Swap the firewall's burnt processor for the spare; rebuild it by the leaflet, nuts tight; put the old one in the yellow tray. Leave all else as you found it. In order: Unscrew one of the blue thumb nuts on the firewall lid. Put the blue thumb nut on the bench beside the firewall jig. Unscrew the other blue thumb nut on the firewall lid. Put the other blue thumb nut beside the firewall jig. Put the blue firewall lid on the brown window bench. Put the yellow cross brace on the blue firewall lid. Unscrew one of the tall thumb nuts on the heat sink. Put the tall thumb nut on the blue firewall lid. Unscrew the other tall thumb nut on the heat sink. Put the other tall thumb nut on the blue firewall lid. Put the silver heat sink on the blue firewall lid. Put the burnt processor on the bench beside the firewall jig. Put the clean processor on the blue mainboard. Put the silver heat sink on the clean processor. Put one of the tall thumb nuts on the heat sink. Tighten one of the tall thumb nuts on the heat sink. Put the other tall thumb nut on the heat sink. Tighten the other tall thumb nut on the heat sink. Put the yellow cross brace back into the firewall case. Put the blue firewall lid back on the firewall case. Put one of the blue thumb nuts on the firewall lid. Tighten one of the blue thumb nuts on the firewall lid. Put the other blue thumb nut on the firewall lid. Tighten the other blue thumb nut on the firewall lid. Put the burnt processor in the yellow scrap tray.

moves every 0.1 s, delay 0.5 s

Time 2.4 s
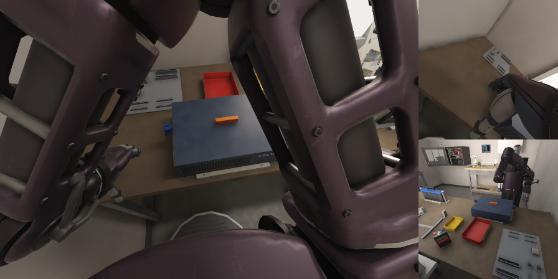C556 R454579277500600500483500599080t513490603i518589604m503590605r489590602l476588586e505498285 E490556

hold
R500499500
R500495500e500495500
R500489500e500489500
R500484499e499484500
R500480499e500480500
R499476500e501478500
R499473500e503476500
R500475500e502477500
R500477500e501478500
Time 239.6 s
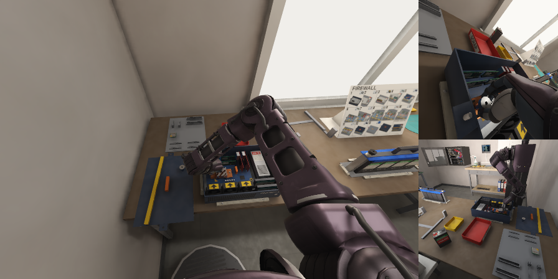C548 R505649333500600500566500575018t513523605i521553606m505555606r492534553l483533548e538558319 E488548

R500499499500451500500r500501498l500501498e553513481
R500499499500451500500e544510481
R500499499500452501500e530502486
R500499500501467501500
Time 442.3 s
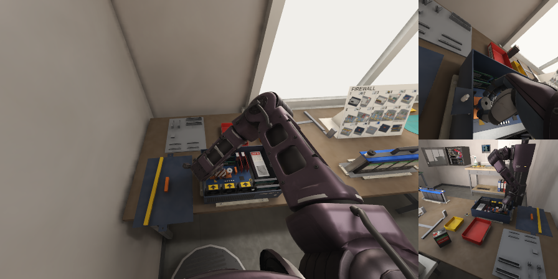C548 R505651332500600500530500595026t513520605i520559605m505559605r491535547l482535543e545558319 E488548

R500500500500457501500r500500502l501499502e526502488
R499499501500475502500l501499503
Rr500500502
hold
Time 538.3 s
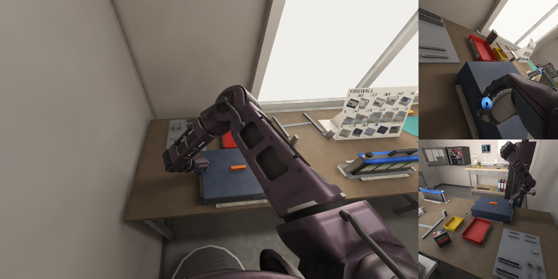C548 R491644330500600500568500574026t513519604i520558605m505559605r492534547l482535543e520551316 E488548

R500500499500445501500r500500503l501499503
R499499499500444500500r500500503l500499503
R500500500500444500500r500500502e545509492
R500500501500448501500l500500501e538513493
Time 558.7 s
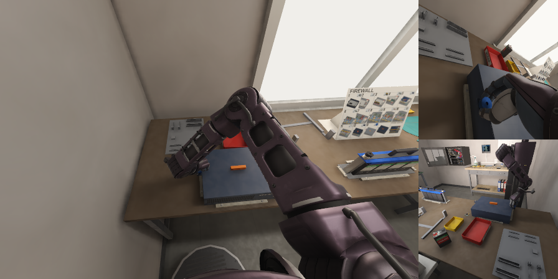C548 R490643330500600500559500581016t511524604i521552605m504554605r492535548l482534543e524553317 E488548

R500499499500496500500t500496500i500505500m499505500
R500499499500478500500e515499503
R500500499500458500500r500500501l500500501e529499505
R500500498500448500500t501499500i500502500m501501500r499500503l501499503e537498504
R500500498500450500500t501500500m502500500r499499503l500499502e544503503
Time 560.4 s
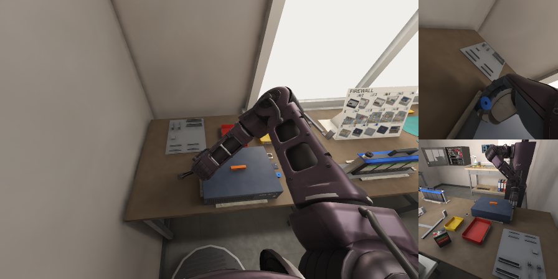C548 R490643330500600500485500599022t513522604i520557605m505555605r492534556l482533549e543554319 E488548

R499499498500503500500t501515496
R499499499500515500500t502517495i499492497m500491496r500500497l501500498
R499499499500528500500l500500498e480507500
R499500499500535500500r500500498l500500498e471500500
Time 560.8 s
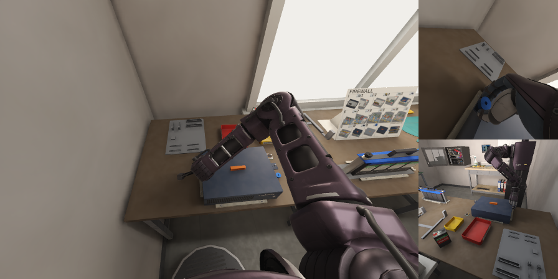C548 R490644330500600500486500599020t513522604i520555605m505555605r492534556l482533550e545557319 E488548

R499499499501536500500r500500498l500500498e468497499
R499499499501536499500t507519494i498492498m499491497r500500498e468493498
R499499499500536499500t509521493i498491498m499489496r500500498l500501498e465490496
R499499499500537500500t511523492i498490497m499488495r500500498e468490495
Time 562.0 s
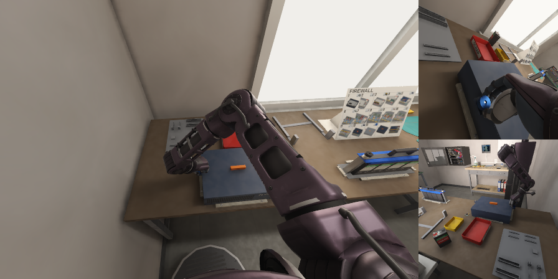C548 R491644330500600500579500561012t506528603i521554605m505550604r492534548l482535543e520554317 E488548

hold
Rt514517493i497487495m500495497r500501500
R496499502t506507498i499494498m500498499
R495498504t500499500i500501500m500501500r500499500
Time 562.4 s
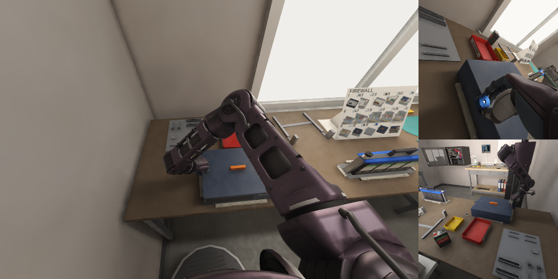C548 R491644329500600500579500561011t508528603i520554605m505549604r491536547l482535543e520555317 E488548

Rt500498500i501503500m500503500r500499500
R496498503501498500500t501496500i500504500m500504500
R497499502501482500500t505494501i500505500m500507500r500499503l500500502
R498500501500461500500t507494501i500502500m500507501l500499503
R500500499499449500500t505496501m500506501l501498503e526494505
R501499498500448500500t502499501m500503501r500500505l500499504e544505507
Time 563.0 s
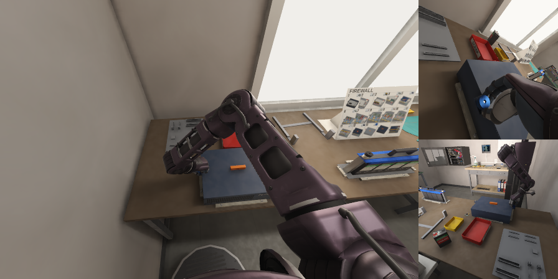C548 R490644330500600499579500561016t505525603i520556605m505552604r492535547l482535543e520554317 E488548

R501499499500464501500m501500500e539509505
R500499499500485501500m500499500
Rr500500502l500500501
Rm500499500
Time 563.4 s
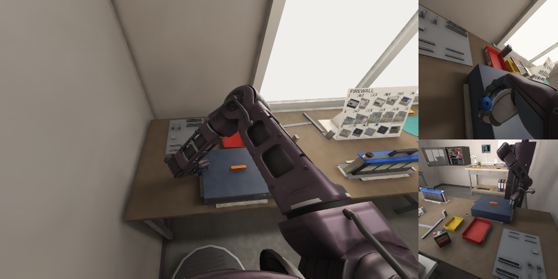C548 R490643330500600500543500590029t512519604i520560605m505560605r492534550l482534546e526551318 E488548

Rt500505500i499497500m500497500l501500501
Rt500506500i499495500m500495500
Rt500506500m500495500
Rt500501500i500495500m500495500
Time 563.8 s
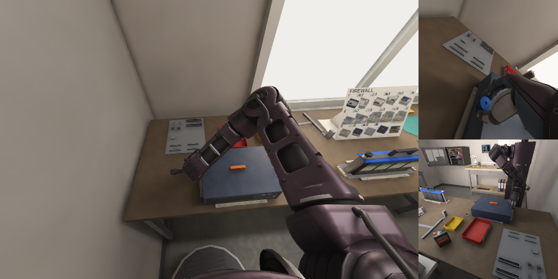C548 R490643330500600500512500599029t512519605i520560605m505560605r492534554l482533549e535554319 E488548

R499500500t500502499i501500500m500499500
Rt501511497i500496499m500497498r500500499
Rt502521493i499492497m500493496r500500497l500500498
R499500499501501500500t503528489i498488496m500489495
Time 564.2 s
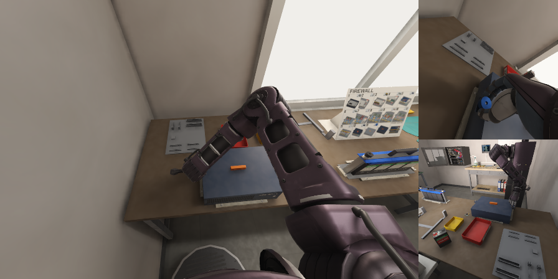C548 R490643330500600500513500599021t512523605i520556605m505556605r492534555l482533550e535554319 E488548

R499499499501502500500t503526490
R499499500500512500500r500500498l501500498
R499499500500525500500r500500498
R499499500500533500500r500500498l500500498e481506498
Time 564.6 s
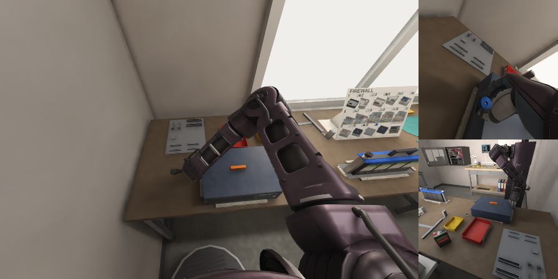C548 R490644330500600500513501599018t512524604i520555605m505555605r492534554l482533549e536554319 E488548

R499499500500536499500e472496497
R500499499500536499500t510525491r500500498l500500498e468491495
R500499499500535500500e473494495
R500499499500524500500t515525490i498491497m498488495r500501498l500501498
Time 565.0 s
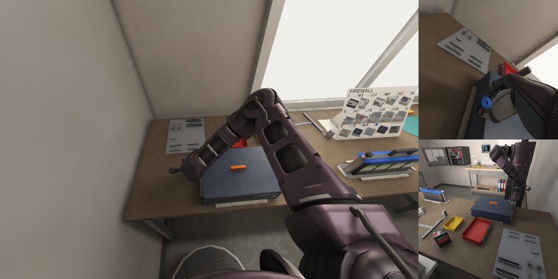C548 R490644330499600500530500595017t510525604i520554605m506555605r492534551l483533547e533556319 E488548

R500499499500500500500
Rt518525490m498486494r500501499
Rt519525490l500501499
hold
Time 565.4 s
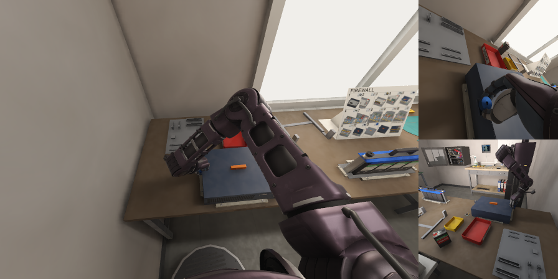C548 R490643330500600500573500568015t504526603i520552604m507556605r492534549l482533544e522554317 E488548

Rt518525489i497490496m500488495r499501499
R499500500500500500500
R499500500
Ri497487496m500490496
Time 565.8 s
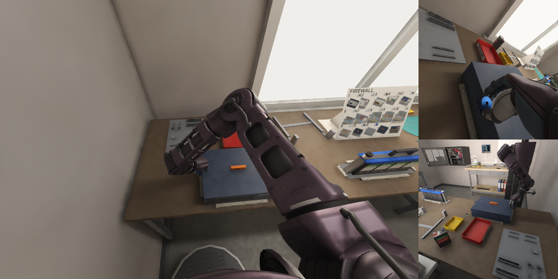C548 R490643330500600500573500569015t506526604i521553605m505555605r492535548l482535543e522554317 E488548

hold
hold
Rt510514496i498492498m500494498
R498499502t501501500i500499500m500499500
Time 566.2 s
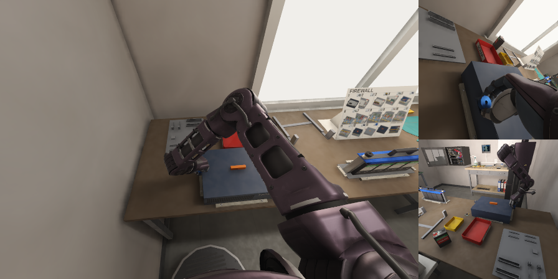C548 R490643330500600500572500569015t508526604i521555605m505554604r491536547l482535543e522554317 E488548

Rt500498500i500502500m500502500
R498499501501498500500t501497500i500505500m500504500
R498499500501483500500t503491500i500510500m500510500r500500501l500500501
R499499500500468500500t506490500i499507500m500510500r500500503l500499503
R500500499499460500500t505492500m501505500r500499503l501497504e526496505
R500500498500459500500t503498500i499501500r500498505l500499503e539510506
R500500498500459500500r500499504e541509505
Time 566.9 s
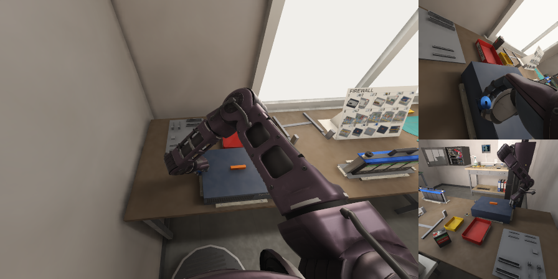C548 R490643330500600500572500569020t506523604i521556605m504555605r491536547l482535543e522554317 E488548

R500499499500462500500l500500501
R500499499500475500500r500500502l501500501e522500501
Rl501500501
Rr500500502l500500501
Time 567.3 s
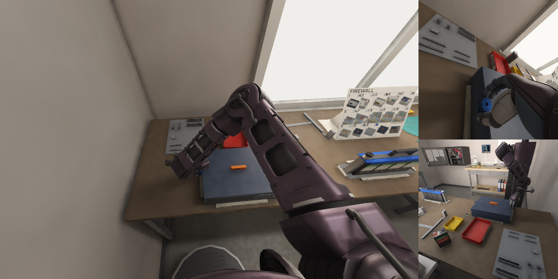C548 R490643330500600500535500594038t512513604i521564605m505565605r491535550l482533546e532553318 E488548

Rl500500501
R499498499t501495500i500506500m500505500l500500501
R500488499l500500501
R504477499
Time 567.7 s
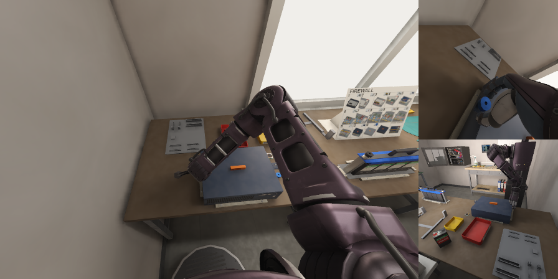C548 R490643330500600500491500600037t512514604i520564605m505564605r491534554l482533547e541554319 E488548

R519475501
R536479502l501500501e547489493
R549488502e564500488
R555495502e572514480
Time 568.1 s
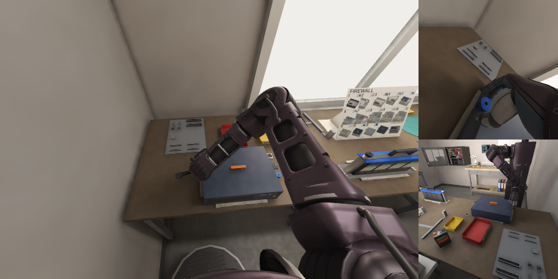C548 R490643330500600500491500600042t513512604i520567605m506567605r491534556l482533549e542553319 E488548

R555498503e574519472
R555501502500500500500e570521464
R554500503
R554500503
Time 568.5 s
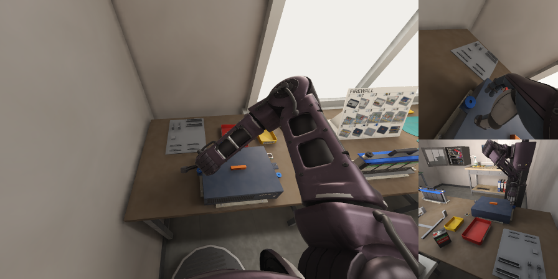C548 R501632331500600500491500600047t513509604i520570605m506569605r491534556l482533550e560547316 E488548

R555500503
R555500503
R556500503
R556499503
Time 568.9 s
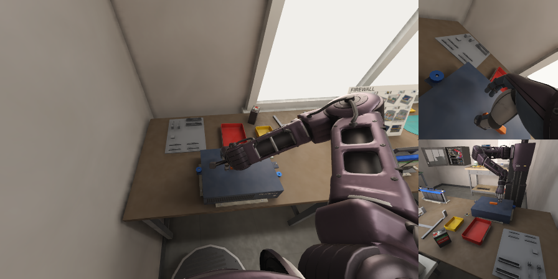C548 R524631332500600500491500600047t513509604i520570605m506569605r491534556l482533550e587553302 E488548

R555499503
R554500503e519512454
R554500503e514510461
R553502504e510506470
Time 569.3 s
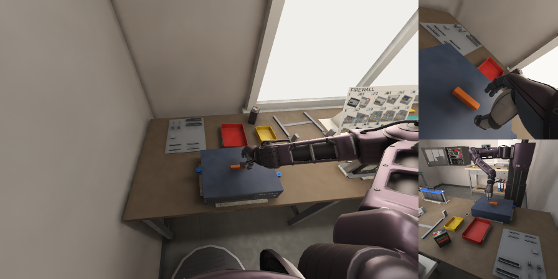C548 R547632334499600500491500600047t513509604i520570605m506569605r491534556l482533550e605554283 E488548

R544516504e503502488
R532534502
R516546502e492503522
R505549501
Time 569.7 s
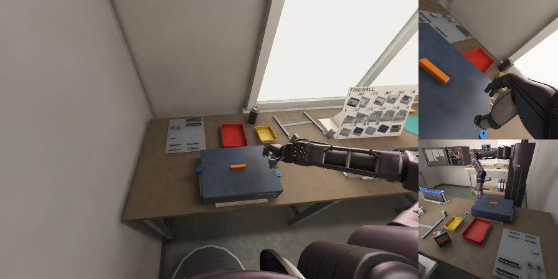C548 R571631335499600500491500600047t513509604i520570605m506569605r491534556l482533550e613557264 E488548

R499544500
R497532499e491516515
R498517499e496512505
Re499504501
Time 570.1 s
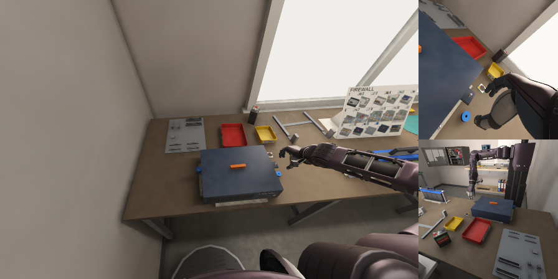C548 R588641337499600500491500600047t513509604i520570605m506569605r491534556l482533550e613558266 E488548

R499500499
hold
hold
R499501498500501500500t500506500i500495500m500495500
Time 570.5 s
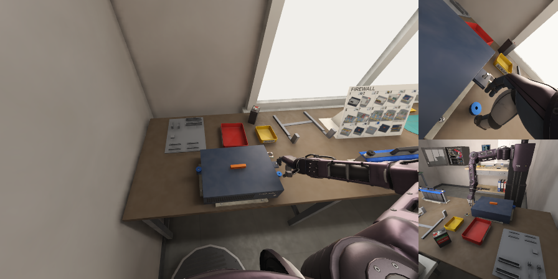C548 R588657337499600500491500600047t513509604i520570605m506569605r491534556l482533550e609563273 E488548

R499503497500503500500
R499506498i500495500m500495500
R498509499t500504500i500495500m500496500
R499510500500499500500t500504500i500495500m500496500
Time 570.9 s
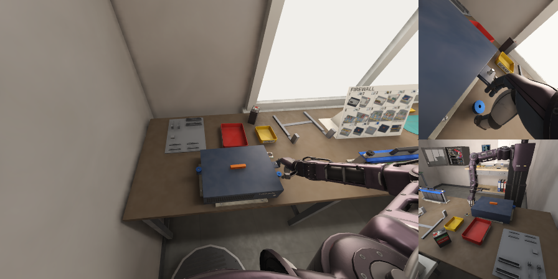C548 R588658337500600500491500600047t513509604i520570605m506569605r491534556l482533550e609564273 E488548

R499508500i500495500m500496500
R499504500t499503500i500495500m500496500
Rt499503500i500495500m500496500
Rt500503500i500495500m500496500
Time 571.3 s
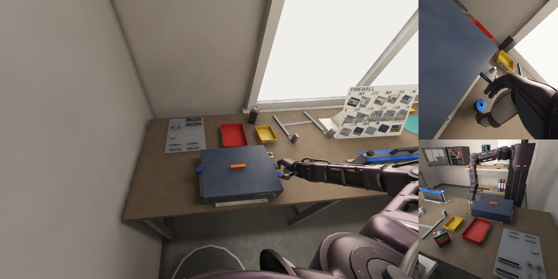C548 R588660336500600500494500600036t513515604i520564605m505564605r491534556l482533550e609565274 E488548

R499499499500499499500t500503500i500495500m500496500
Rt500503500i500495500m500496500
Rt500499500i499500499m500496500
Rm500495500
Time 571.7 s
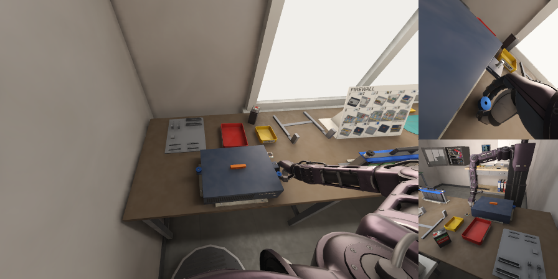C548 R588663336499600500493500600027t513519604i520558605m505558605r491534556l482533550e608567275 E488548

Rt501504500i499497500m500499500
R499500500500499500500t501511498i500494499m500499499r500500498l500500499
Ri500494499l500500498
R499498500t500511497i499494498m500497498r500500497
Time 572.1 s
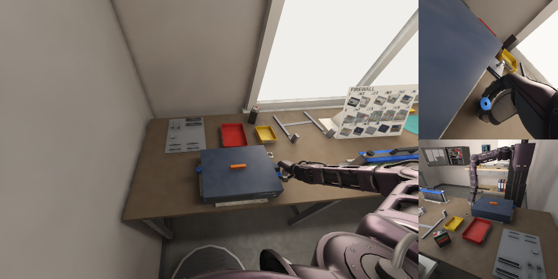C548 R588662336500600500492500600021t512520604i521553606m505554605r491534556l482533550e608566275 E488548

R499496500i499493498m499496498l501500498
R499494500r500500498l501500498
R499494499t502511498r500500498
R499493499m500496499r500500498l500500498
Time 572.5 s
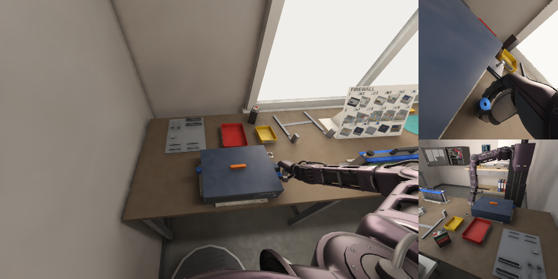C548 R588662336500600500491500600019t513521604i520553605m506553605r491534555l482533549e608567275 E488548

R499493500r500500498
R499495500t502512497i498492498r500500498l500500498
Rr500501498
Rr500501498l500501498
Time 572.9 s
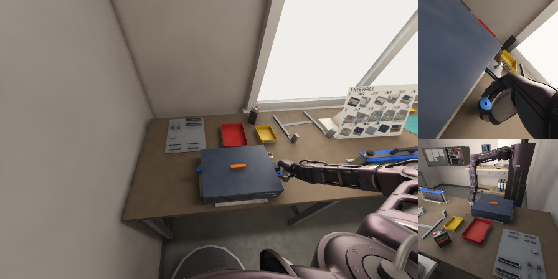C548 R588661336500600500491500600018t512522604i521552605m505553604r491534552l483533547e609565274 E488548

Ri498491497r500501498
R500497500t502513497m500496498
R500488500r500501499l500501499
R499477500
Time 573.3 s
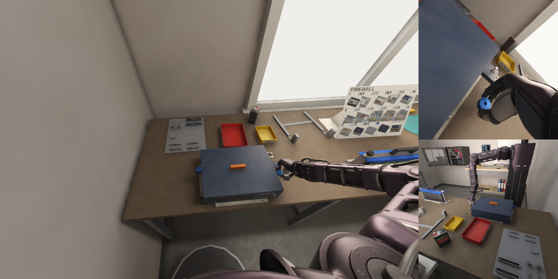C548 R588659336500600500491500600018t512522604i520553606m505552605r492534550l482533545e609564273 E488548

R499465500t502514496r500501499
R498455499i499490497
R495451500500498500500
R491453501500495500500
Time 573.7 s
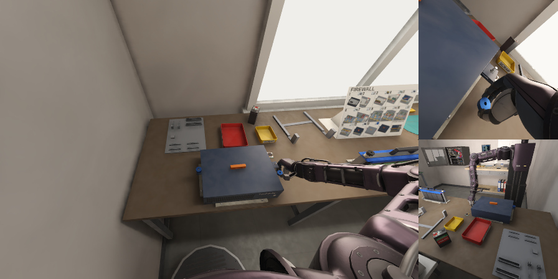C548 R588658336500600500491500600018t512522604i519553606m505552605r492535548l482534543e610563272 E488548

R482468503500490500500
R475485506500486500500
R477500507500487500500
R484508505500491500500
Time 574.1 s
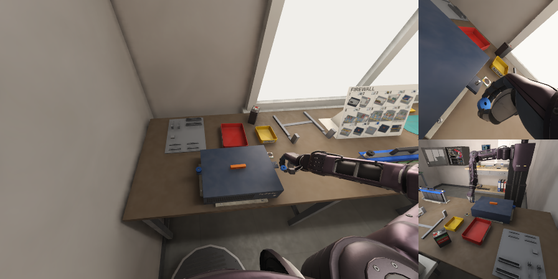C548 R588642336500600500491500600018t512522604i520553606m505552604r492536547l482535542e614558263 E488548

R492507501
R496503499500498500500
R498500499
hold
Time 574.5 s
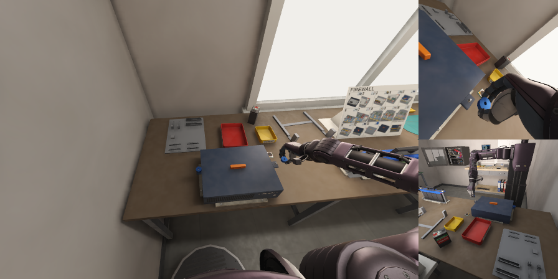C548 R581631338500600500476500597018t512522604i520553606m505552604r492536547l482535542e614557263 E488548

hold
R499500499
R500502499
R500504499
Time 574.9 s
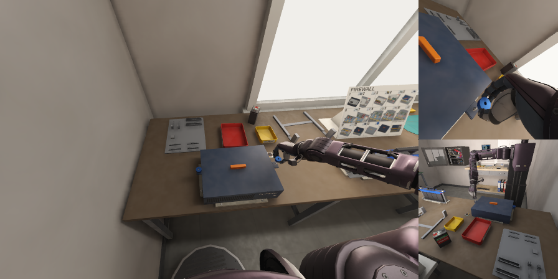C548 R578633339500600500470500595018t512522604i520553606m505552604r492536547l482535542e613558265 E488548

R499505499
R499505499i498489496m500496499
R499505499
R499505500
R498505500
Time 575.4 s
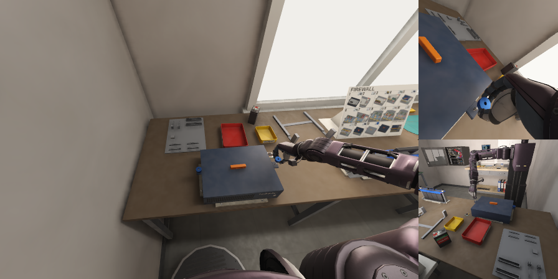C548 R578634339500600500470500596018t512522604i520553606m505552604r492536547l482535542e613558265 E488548

R498506500
R499506500
R499505499
R499505499
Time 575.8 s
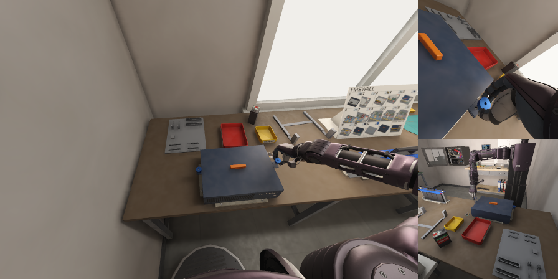C548 R578636338500600500470500596018t512522604i520552606m505552605r492536547l482535542e612558266 E488548

hold
hold
hold
R499501499499514500500
